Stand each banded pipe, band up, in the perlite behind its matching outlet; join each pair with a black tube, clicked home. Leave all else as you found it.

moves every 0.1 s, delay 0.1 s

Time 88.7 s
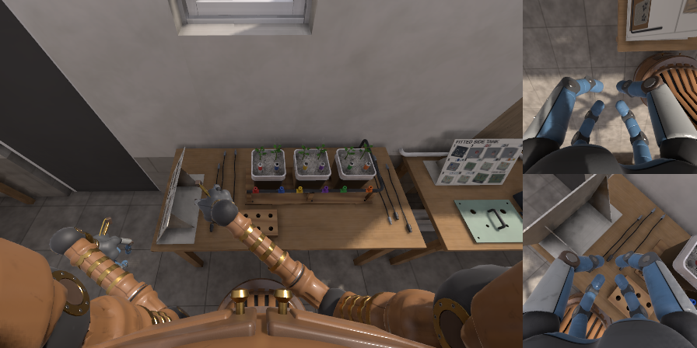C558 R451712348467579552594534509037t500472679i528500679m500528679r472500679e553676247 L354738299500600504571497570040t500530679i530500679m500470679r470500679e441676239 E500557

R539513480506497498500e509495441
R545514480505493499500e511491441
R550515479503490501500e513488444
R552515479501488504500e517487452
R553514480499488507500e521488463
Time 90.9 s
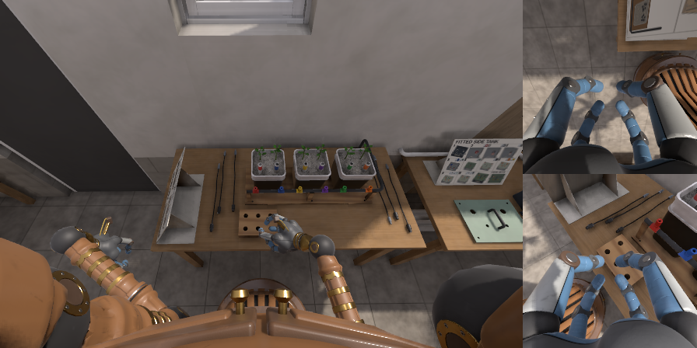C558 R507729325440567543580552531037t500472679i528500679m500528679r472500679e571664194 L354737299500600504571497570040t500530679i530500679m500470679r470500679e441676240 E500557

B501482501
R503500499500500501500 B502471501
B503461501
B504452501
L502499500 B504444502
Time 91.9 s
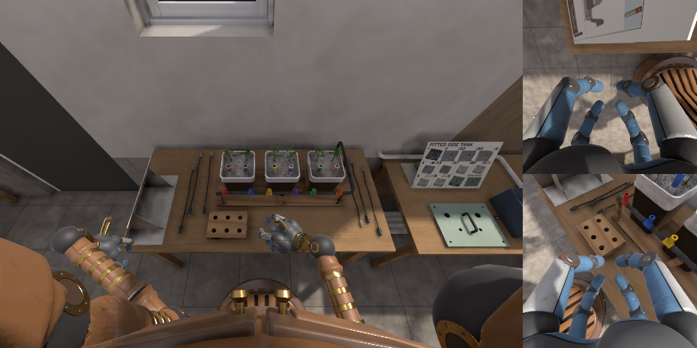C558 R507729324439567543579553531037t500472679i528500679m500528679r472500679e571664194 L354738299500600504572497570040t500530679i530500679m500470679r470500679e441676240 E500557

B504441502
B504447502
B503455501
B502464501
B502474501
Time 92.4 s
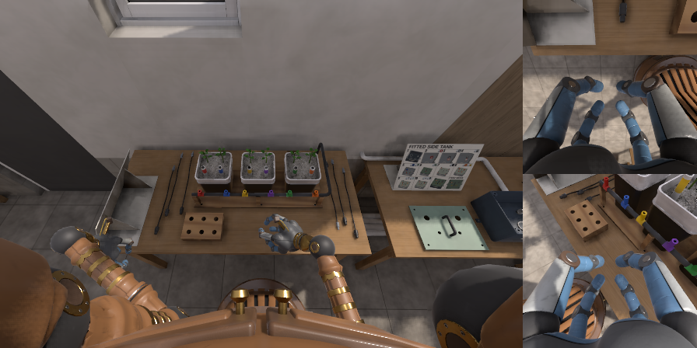C558 R506729324439567543579553531037t500472679i528500679m500528679r472500679e570664194 L353737299500600504571497570040t500530679i530500679m500470679r470500679e439676239 E500557

B501485501
hold
hold
hold
hold
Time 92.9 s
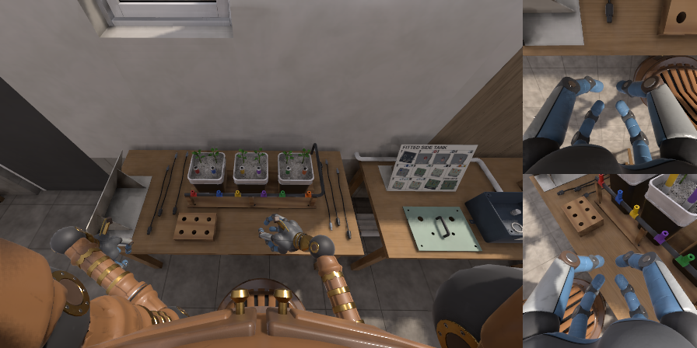C558 R506729324439567543579553531037t500472679i528500679m500528679r472500679e571664194 L354737299500600504571497570040t500530679i530500679m500470679r470500679e440676240 E500557

hold
hold
L502507517
L502517536501499501500
L501522547
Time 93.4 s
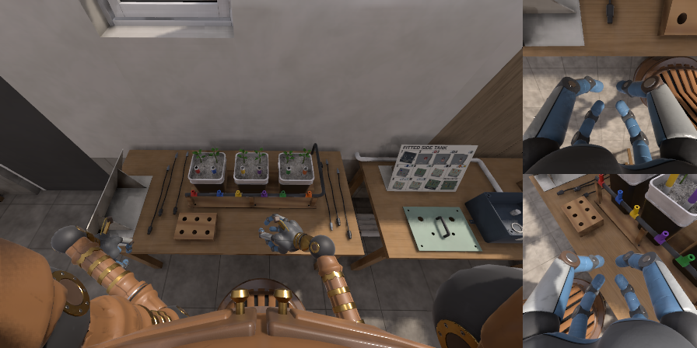C558 R507729325439567543579553531037t500472679i528500679m500528679r472500679e571664195 L354739302500600504571497570040t500530679i530500679m500470679r470500679e439676241 E500557

L501523548501499501500
L502522549500499501500
L503522548500498501500
L502522548
L501523545500500500500
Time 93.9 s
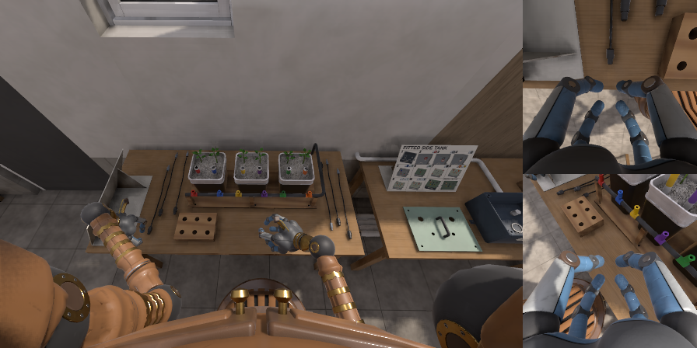C558 R507729324439567543579553531037t500472679i528500679m500528679r472500679e571664194 L355752328499600504570498572040t500530679i530500679m500470679r470500679e431675254 E500557

L502525535
L501525524
L501518511
L501509502
L501503498
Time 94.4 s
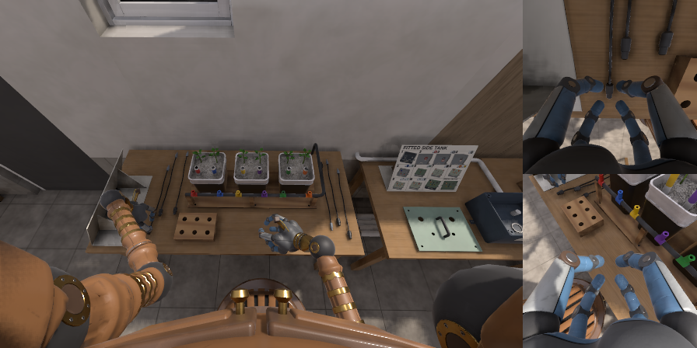C558 R507729324439567543579553531037t500472679i528500679m500528679r472500679e572664193 L355765345500600503570498572040t500530679i530500679m500470679r470500679e424672267 E500557

hold
L500499499501500500500
hold
L501500499
L500506499501501500500
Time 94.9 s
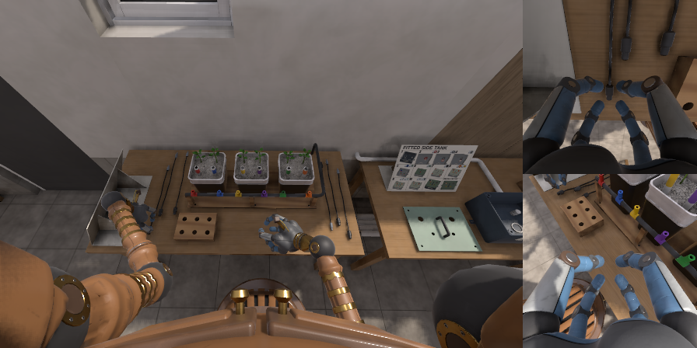C558 R507729324439567543579553531037t500472679i528500679m500528679r472500679e571664194 L355766345500600504570497572040t500530679i530500679m500470679r470500679e424672267 E500557

L500514498501502500500
L500517498500502500500
L500516498
L500515498
L501514498
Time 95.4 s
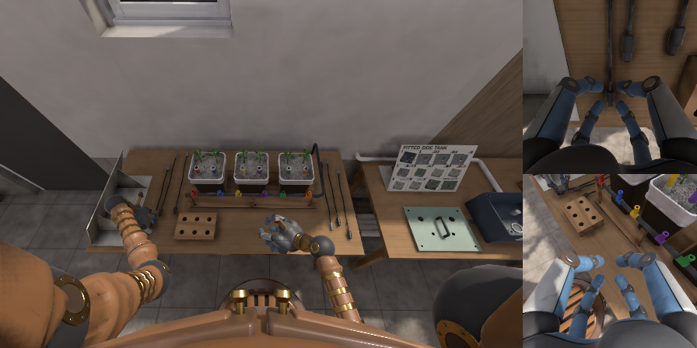C558 R507729324439567543579553531037t500472679i528500679m500528679r472500679e571664194 L355773344500600504571497570040t500530679i530500679m500470679r470500679e422671269 E500557

L501510499
L501505499
hold
Lm500499501
L501503500501501500500m500498501
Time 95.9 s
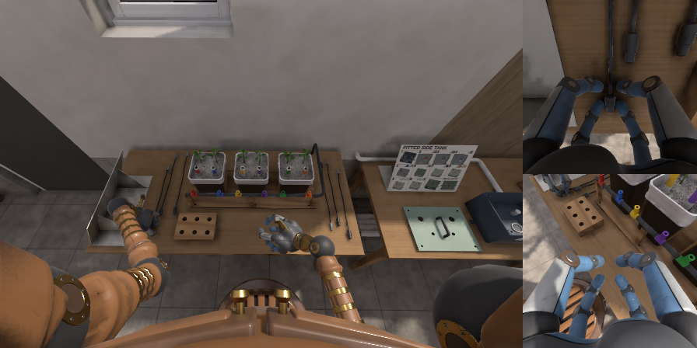C558 R507729324439567543579553531037t500472679i528500679m500528679r472500679e571664194 L354778344500600504571497570040t500530679i530500679m500471678r471500678e421671271 E500557

hold
L501503499501500500500m500498501
Lt500497500i497500500m500501501r501500501
Lt500495500i495500500m500504501r504500501
Lt500495500i495500500
Lt500495500i495500500m500505500r505500500
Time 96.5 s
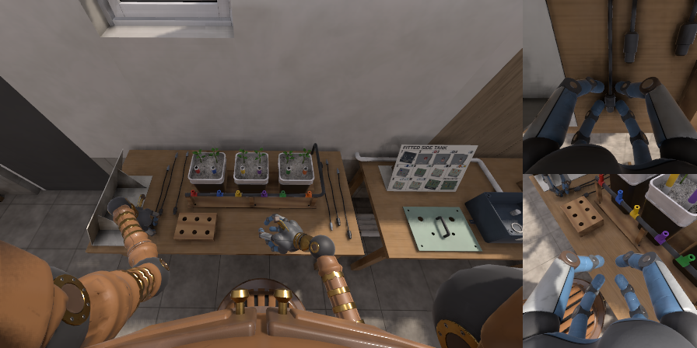C558 R507729324439567543579553531037t500472679i528500679m500528679r472500679e571664194 L354778344500600504572497570035t500527679i527500679m500472679r472500679e421671271 E500557

Lt500495500i495500500m500505500r505500500
Lt500495500i494500500m499500500r500499500
Lt500495500i494500500m500499500r499499500
Lt500495500i494500500
Lt500495500i494500499
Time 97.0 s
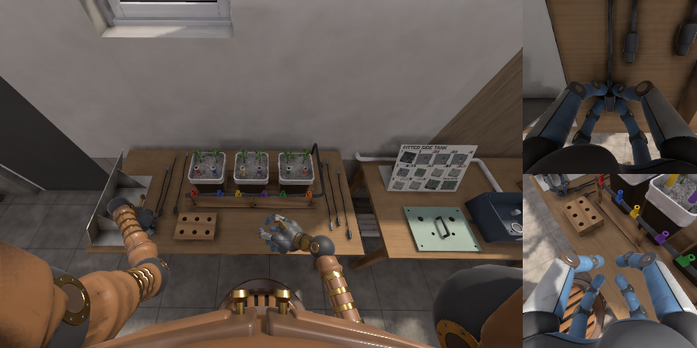C558 R507729324439567543579553531037t500472679i528500679m500528679r472500679e571664194 L354778344500600504572497570026t500519679i520500679m500474678r474500678e421671271 E500557

Lt500495500i494500500
L501503499t500498499i496500498m500502499r502500499
Lt500494497i491501495m501509497r509500497
Lt500491494i486501492m500514494r514501494
Lt500490495i484501492m500515494r515500494
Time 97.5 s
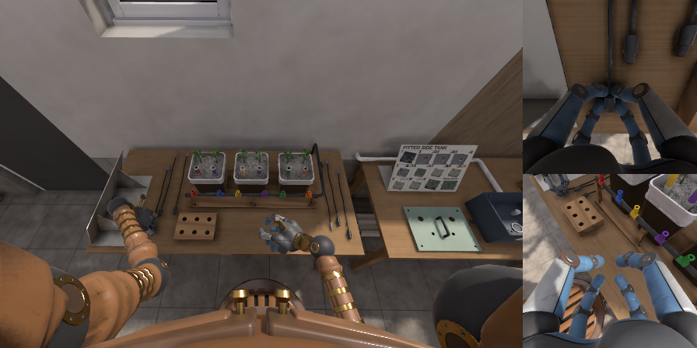C558 R507729324439567543579553531037t500472679i528500679m500528679r472500679e571664194 L354778345500600504572497570022t500516679i517499679m500475678r475500678e421671270 E500557

hold
Lt500491495
Le503500504
hold
Le505499506
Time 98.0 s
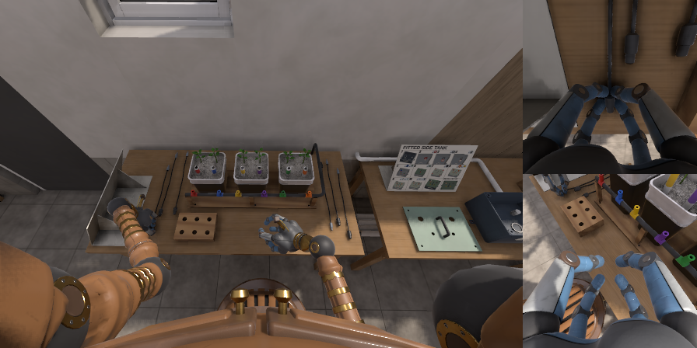C558 R507729324439567543579553531037t500472679i528500679m500528679r472500679e571664194 L354778345500600504572497570019t500515679i516499679m500476678r477502678e422671271 E500557

hold
Le505499507
hold
Le505499507
Le506499508
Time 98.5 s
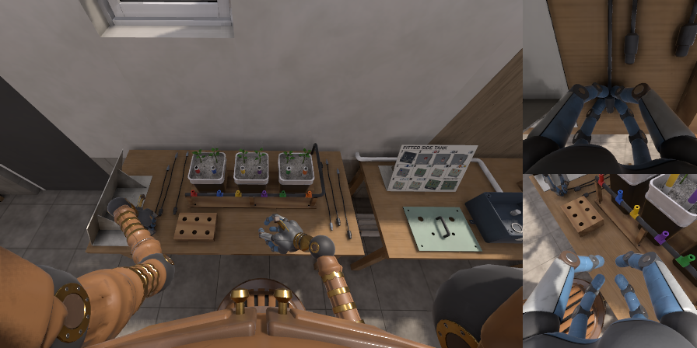C558 R507729324439567543579553531037t500472679i528500679m500528679r472500679e571664194 L354778345500600505572497570019t500515679i515499679m501477678r477502678e424671273 E500557

Le506499508
Le505498508
Le505498509
Le505498509
Le505498509
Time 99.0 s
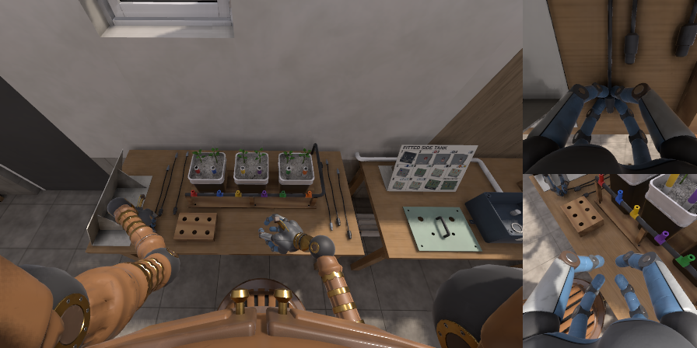C558 R507729324439567543579553531037t500472679i528500679m500528679r472500679e571664194 L354778345500600505572497570019t500515678i515499679m501477678r477502678e427670277 E500557

Le505497510
Le506497511
L501501499e506498510
R504501500500499499500 L501489498501500500500e508501499
R509503501499498497500 L501475496502500500500
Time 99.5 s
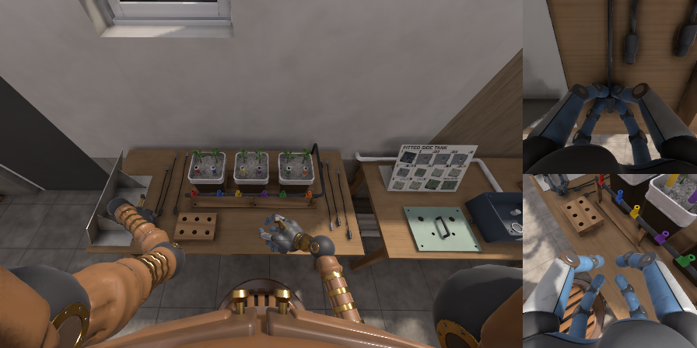C558 R507729324439567542579553531037t500472679i528500679m500528679r472500679e571663194 L354777344500600505572497570019t500515678i515499679m501477678r477502678e431669281 E500557

R511504502498497496500 L501461491506500500500t500492496i487501493m499511495r510498495
R512505502498497496500 L501454486511500499500t500491495i486501492m499512494r511498494
R512505502499497497500 L500450482514500499500
R511505501499497497500 L499449481516501499500
R511505502499497496500 L499448480517501499500r511498495
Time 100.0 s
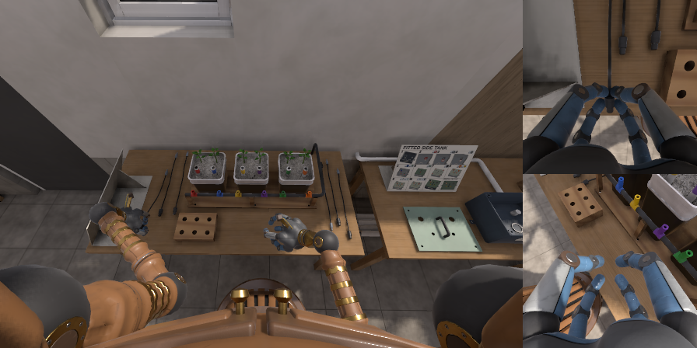C558 R513732325442572538581548534037t500472679i528500679m500528679r472500679e572665197 L354755339499598522572485568018t500515678i515499679m502477678r478502677e434674261 E500557

R511504503499497496500 L500447481517502499500
R511505503499496496500 L500447481517502499500
R512505503499497496500 L501448481517502499500
R512505502498497496500 L502448481517503499500
R512505502498497497500 L501447481517503499500e500492460
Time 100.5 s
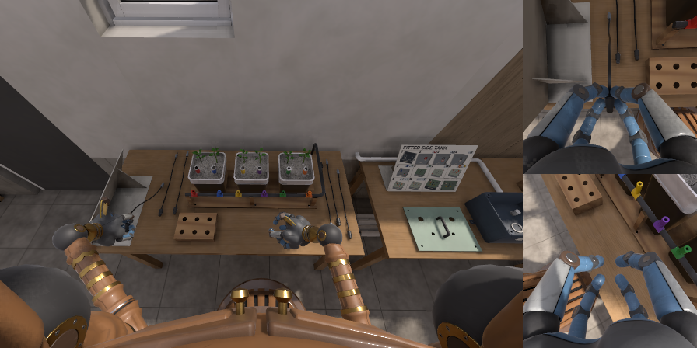C558 R519735327445577533582543538037t500472679i528500679m500528679r472500679e573667202 L354726330500587549574467559018t500515678i515499679m502477678r478502677e430674227 E500557

R512505502499497497500 L501447482516503498500e502493467
R511505502499497496500 L503448483514504498500e503494476
R511505502499497496500 L508449487510507498500e501497489
R511505502499496496500 L514450492506510498500e497500501
R511505503499497496500 L525457498502512498500e494501506
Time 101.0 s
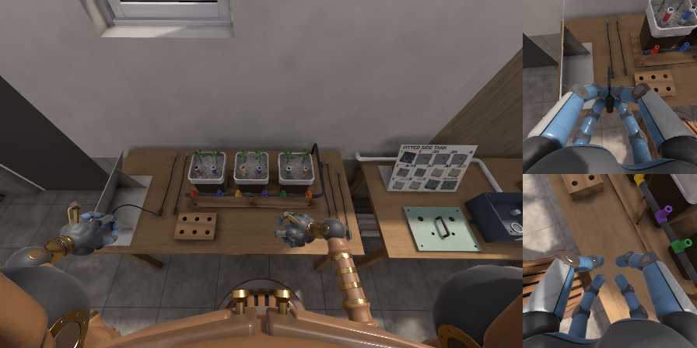C558 R525738329448581528582538542037t500472679i528500679m500528679r472500679e573669206 L357698323507573568577453543018t500515678i515499679m502477678r478502677e431671212 E500557

R511505503498497496500 L536465502500514498500e493500505
R512505502498497496500 L544476503499515498500e495499498
R511505502499497496500 L550486503498515498500e496497492
R511505502499497496500 L554494503498514497500e497496488
R511505502499497496500 L556498502498514497500e497496488
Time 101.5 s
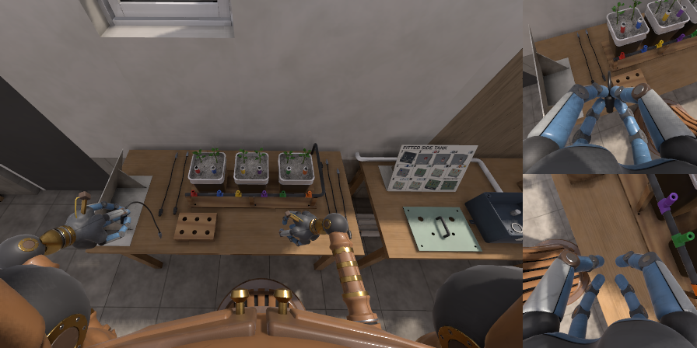C558 R531741330453585523582533546037t500472679i528500679m500528679r472500679e573670210 L379684324525574562584452524018t500515678i515499679m502477678r478502677e428670210 E500557

R511505502499498496500 L556500502498515497500e492494486
R511505502498498495500 L555501503498515497500e489493488
R511505503498497495500 L555501503498514496500e491496493
R511505503499497495500 L555501503498513496500e494499498
R511505502499498495500 L555500503499513496500e496500501
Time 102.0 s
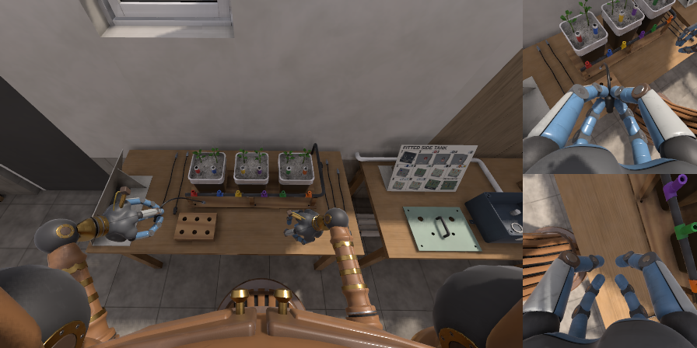C558 R537744332459589518582528550037t500472679i528500679m500528679r472500679e573671215 L409685326543575551585448504018t500515678i515499679m502477678r478502677e424667203 E500557

R511505502499498496500 L556500503499513496500e496500504
R511505502498497496500 L555501503499513496500e496501506
R511505502498497495500 L555501503499513496500e496502509
R510505502499498495500 L555501503499512496500e497503510
R510505503499498495500 L554501503500512496500e498504512
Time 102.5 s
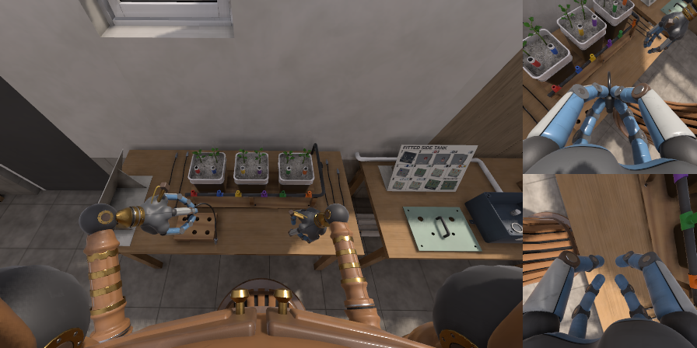C558 R543748333466593514582522553037t500472679i528500679m500528679r472500679e572673219 L439686328558573537581443486018t500515678i515499679m502477678r478502677e422667205 E500557

R511505503498498495500 L554501503500512495500e499505513
R511504502498498495500 L555501503500511495500
R511505502499498495500 L555501503501511496500
R510505502499497495500 L554500503502511496500
R510505502498497495500 L554501502502510496500
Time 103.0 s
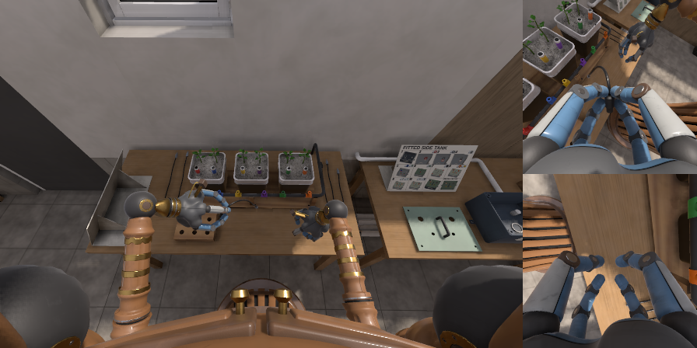C558 R549751334474596510581516556037t500472679i528500679m500528679r472500679e572673223 L469687330570568524572437469018t500515678i515499679m502477678r478502677e422670213 E500557

R510505502498498496500 L554501503502510496500
R510505502498498496500 L550503503502510496500
R510505502499498495500 L543507503502509497500
R511505503499497495500 L526519503502507500500
R510505502498497495500 L507531503502506502500e498501507
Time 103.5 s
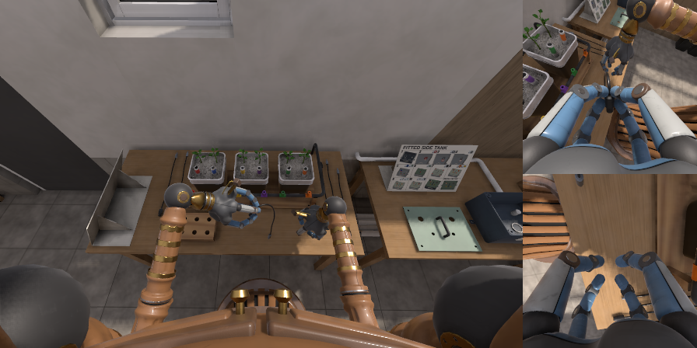C558 R554754336481598506580511559037t500472679i528500679m500528679r472500679e570674228 L495690331577563512561435455018t500515678i515499679m502477678r478502677e425673223 E500557

R510505502498498495500 L489540502502505504500
R509504502499498496500 L478544502501503506500
R510504502499497496500 L470543502501503508500
R510505502499497495500 L466540503501503509500
R509505502499498496500 L463536503502503510500
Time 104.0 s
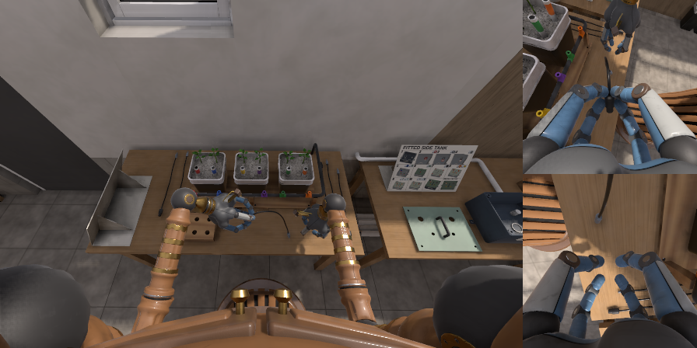C558 R561757337489599502577507563037t500472679i528500679m500528679r472500679e570675232 L486712333571570507563442448018t500515678i515499679m502477678r478502677e424673225 E500557

R508504501499498497500 L460534503502503510500
R505502500499498497500 L459533503501503511500
R500501500 L458533504501503511500
R489504501 L458531504501503511500e498501507
R476507502 L457530503501503512500
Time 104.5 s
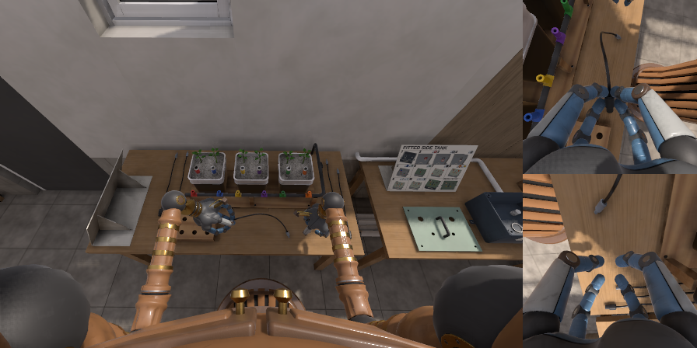C558 R563759338494600501576504565037t500472679i528500679m500528679r472500679e569675234 L464732335557582505569455443018t500515678i515499679m502477678r478502677e425673227 E500557

R462510502 L455528503501503512500
R454512502 L454526503501502512500
R456512503 L454525503501502512500
R464509502 L456525503501503513500
R478505501 L464528503500503513500
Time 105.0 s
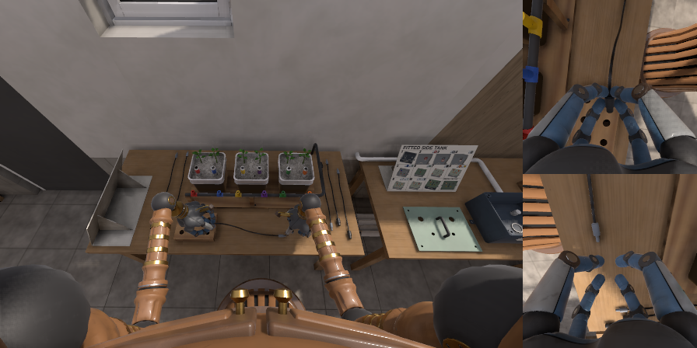C558 R542765340494600500576504565037t500472679i528500679m500528679r472500679e566676239 L438748337540592504573471438018t500515678i515499679m502477678r478502677e425674231 E500557

R491502500 L474530502500502511500
L488528501500502509500
L499522500500501507500
L503512500
R500499499 L501503500501500502500
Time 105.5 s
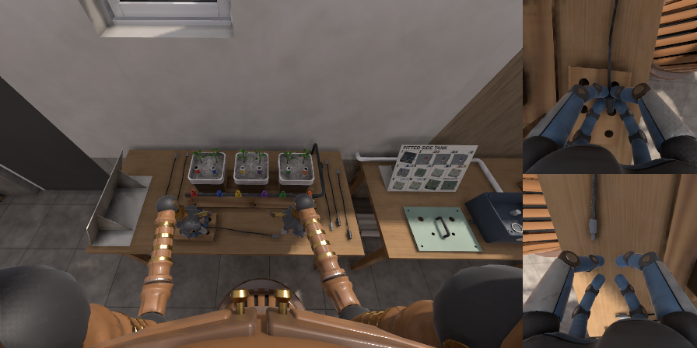C558 R538766340494600501576504565037t500472679i528500679m500528679r472500679e565676240 L429762338525597502574482436018t500515678i515499679m502477678r478502677e427675235 E500557

Lt500493497i488501494m498510496r509498496
L501499499t500494497i490501495m498508497r507498497
hold
Lm498508496
hold
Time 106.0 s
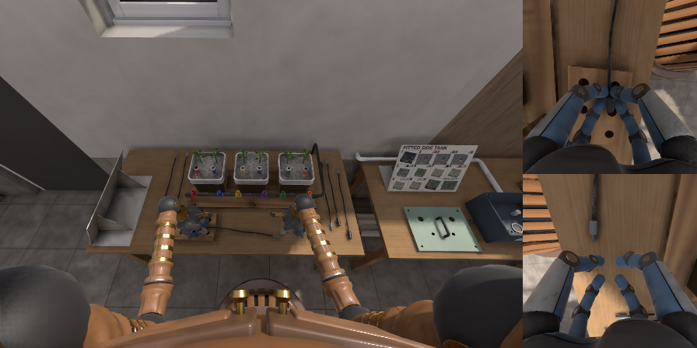C558 R538766340494600501576504565037t500472679i528500679m500528679r472500679e566676240 L429763338524597502575483436018t500515679i516498679m502477678r477502678e427675235 E500557

R500499500
hold
hold
hold
R486502494500502500500
R471505489500503500500
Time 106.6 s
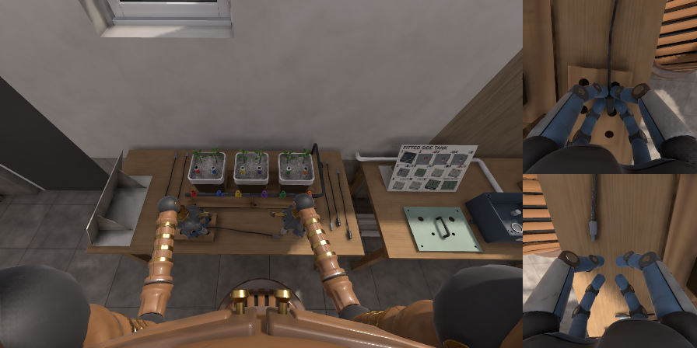C558 R538766340494600501576504565037t500472679i528500679m500528679r472500679e565676240 L429763338524597502575483436018t500515679i516498679m502477678r477502678e427675235 E500557

R465506487500504500500
R465506487500504500500
R469507489500503500500
R477509491500502501500
R487511495500501501500
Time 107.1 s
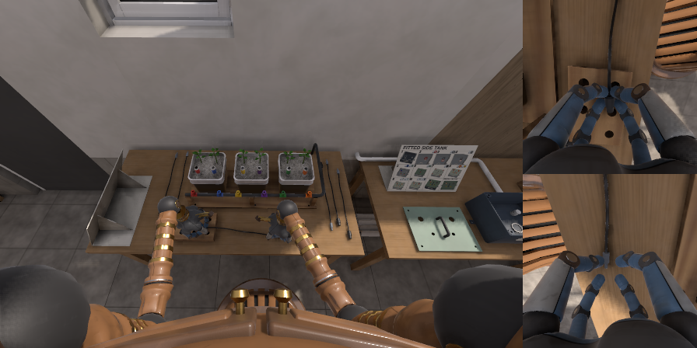C558 R521770334495600501580504560037t500472679i528500679m500528679r472500679e564676241 L429763338524597502575483436018t500515679i516498679m502477678r477502678e427675235 E500557

R496513497
R500514499
R501514499
R500509500
R500505499
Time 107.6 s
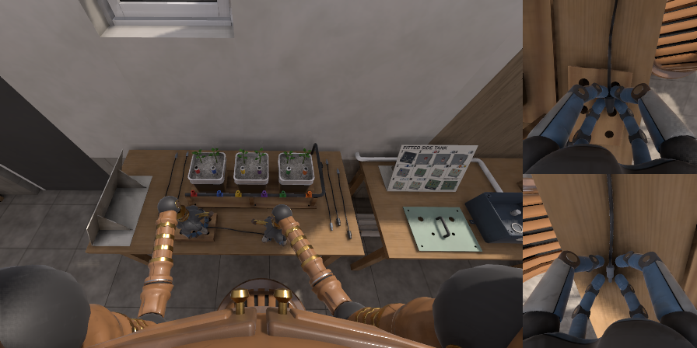C558 R517777333494600500580504559037t500472679i528500679m500528679r472500679e563676242 L429763338524597502575483436018t500515679i516498679m502477678r477502678e427675235 E500557

hold
Rm501500501
Rr500499501
hold
Rt500503500i498500500m501499501r501500501
Rt500505500i495500500m500496500r504500500
Rt500505500r505500500
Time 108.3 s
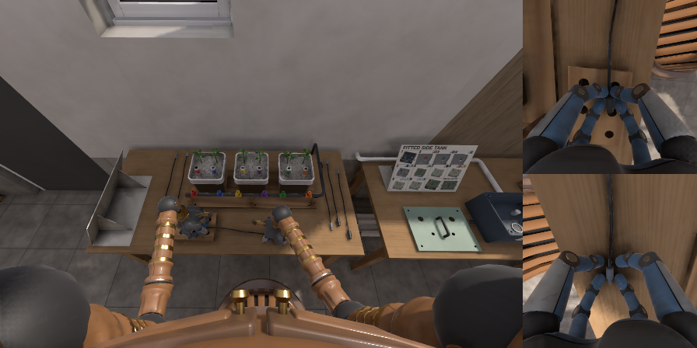C558 R517778333495600501580504559035t500472679i528500679m500527679r473500679e563676243 L429763338524597502575483436018t500515679i516498679m502477678r477502678e427675235 E500557

R500503499t500505500i495500500m500495500r505500500
Rt500505500i495500500m500496501r504500501
Rt500505500i495500500m500496501r501500501
Rt500505500i495500500m500502500r499500500
Rt500505500i495500500
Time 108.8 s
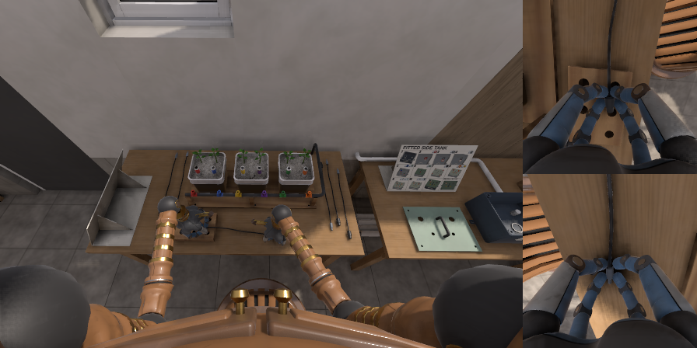C558 R517778334495600501580504559021t500481679i520500679m500522679r478500679e563676243 L429763338524597502575483436018t500515679i516498679m502477678r477502678e427675235 E500557

Rt500505500i495500500
Rt500499500i494500500
Rt500501499i498500499m501500500
Rt500512493i484499490m501485492r515500492
Rt500523486i470499478m500471482r530500482
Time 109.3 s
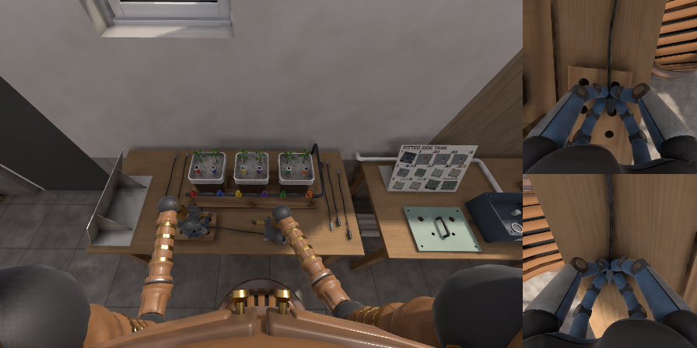C558 R517778334494600501580504559020t500484679i515501680m500524678r477500678e563676243 L429763338524597502575483436018t500515679i516498679m502477678r477502678e427675235 E500557

Rt500528481i461499469m500463474r537500474
R501498499i463497471m498467477r532502477 L502497499
R500488499501501501500m497470479r529503479 L507487499
R500477500501501502500t500520486i468497477m497475484r524503484 L513477500501499499500
R507473501503503504500 L523474503503496495500
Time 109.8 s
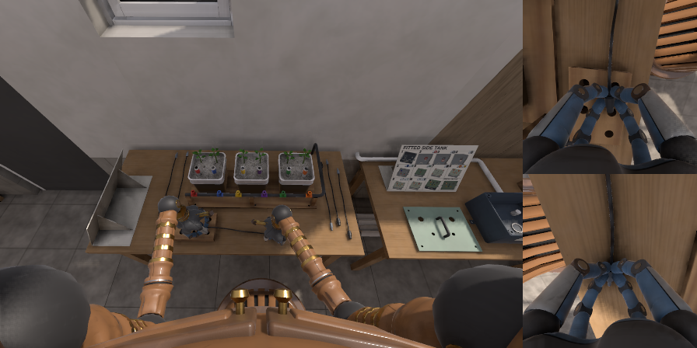C558 R517776333494600501581505559006t500489677i513503677m503515674r486497674e563676242 L430760338524597502575483436018t500515679i516498679m502477678r477502678e427675234 E500557

R515474502505505507500t500523484i465497473m497472480r527503480 L533476505505494492500t500493497i488502494m498510496r509498496
R523476503505506509500t500524482i463497471m497470478r529503478e517498477 L541477507507493489500t500492496i486502493m498511495r510498495
R527477504505507510500 L546478509508493487500t500491495i485502492m498512494r511498494
R529478504505507510500 L547479510509493486500m498513494
R529478504505507510500 L546479510509493485500r512498495
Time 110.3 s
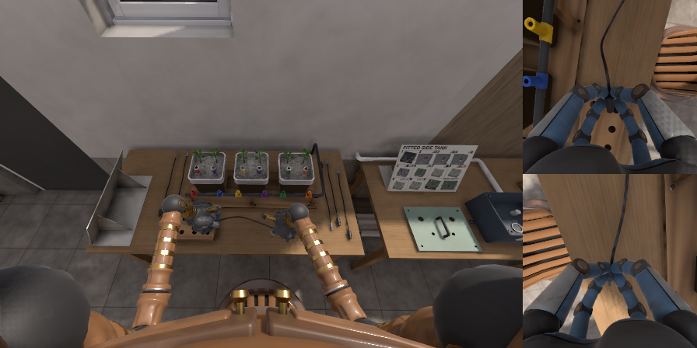C558 R524762336481598510585511552006t500489677i513503677m503515674r487497674e570675231 L449747342538591515578477442018t500514679i515498679m502477678r478502678e425674228 E500557

R528478504506507510500 L545480509510493485500r511498495
R527478504505507510500 L544480509511493484500e494496484
R527479504505507510500 L543480509512493484500
R526480504505507509500 L542481509513494485500
R525480503505507509500 L541483508513493485500
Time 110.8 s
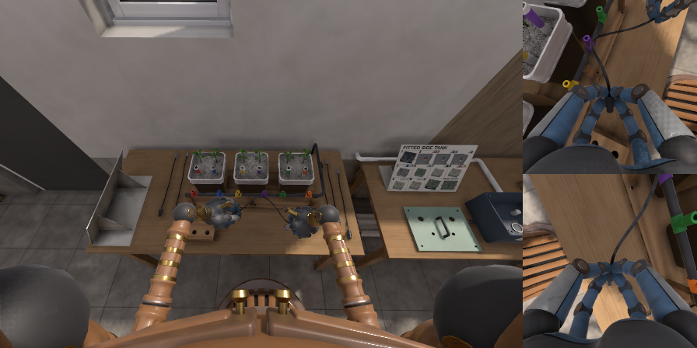C558 R538750339465591522588523542006t500489677i513503677m503515674r487497674e574673220 L474736349557574536578466447017t500514678i515498679m502477678r478502678e423672220 E500557

R524480503506507510500 L542483507513493485500
R524481503506507510500 L542483507513493485500
R525482503506508510500 L543483508512492485500
R527483505507509510500 L545483511512491485500
R528484506508510510500e501496488 L547482513511490486500
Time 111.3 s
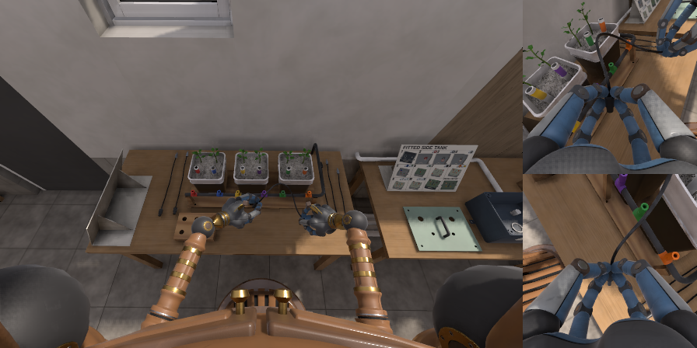C558 R551739341454581537588535533006t500489677i513503677m504515674r487497674e574671213 L498725355567546558574457448017t500514678i515498679m502477678r478502678e424671215 E500557

R529486507508511511500 L546481517510489487500
R529488506509511510500 L544481520508489488500
R524491505508509508500 L534485519505491491500
R517493504506506506500 L525488514503493493500
R514494504505506505500 L521490512503494494500
